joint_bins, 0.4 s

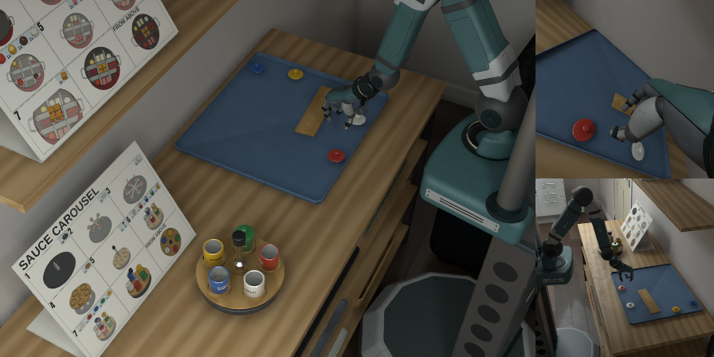R joints 0 28 141 -25 1, 472 15 104, 0 1 -100, 100 -1 0, 23, tips 15 20 124, 15 74 126, 6 43 74. Torso joints 666. Base. Camera -294 1330 1473, 42 -55 -73, -79 -61 0

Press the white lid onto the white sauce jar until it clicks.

170 143 117 123 128 61 128 128 128 128 128 128 128 128 128 128 128 128 128
